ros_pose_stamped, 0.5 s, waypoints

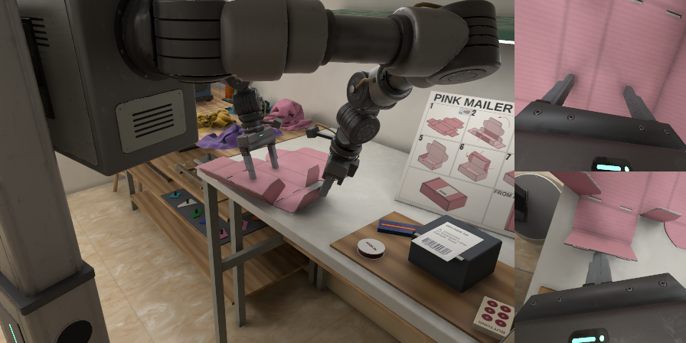R 484 -217 60, 3 36 -93, 92 36 17, 0. L 560 36 17, -2 -30 -95, -100 6 0, 90. Base. Camera -289 -658 526, 69 59 -42, 64 -77 -2
right_pose: {position: {x: 0.4843, y: -0.2169, z: 0.0603}, orientation: {x: -0.540, y: -0.821, z: -0.163, w: 0.089}}
right_gripper: {position: 0.0000}
left_pose: {position: {x: 0.5602, y: 0.0360, z: 0.0170}, orientation: {x: 0.677, y: -0.719, z: 0.106, w: 0.112}}
left_gripper: {position: 0.0900}
base: {forward: 0.0000, left: 0.0000, turn_left: 0.000}

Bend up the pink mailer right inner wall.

right_pose: {position: {x: 0.4936, y: -0.1271, z: 0.1019}, orientation: {x: -0.539, y: -0.820, z: -0.166, w: 0.092}}
left_pose: {position: {x: 0.5586, y: 0.0363, z: 0.0061}, orientation: {x: 0.676, y: -0.721, z: 0.104, w: 0.113}}
left_gripper: {position: 0.0903}
